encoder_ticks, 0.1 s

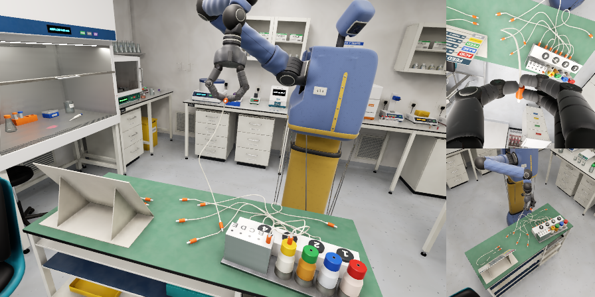R joints 136 46 -124 103 -76 22 34, 792 -349 556, 20 4 -98, -31 95 -2, 3, tips 0 -15 160, 15 8 160, -15 14 162. Torso joints 919. Base. Camera 1560 -61 718, -86 -32 -38, -37 93 6
3597,2577,642,3217,1186,2299,2437,3,0,-15,160,15,8,160,-15,14,162,919,0,0,2048

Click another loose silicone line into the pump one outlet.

3581,2564,643,3247,1190,2306,2475,0,0,0,150,15,-2,154,-15,-1,154,919,0,0,2048
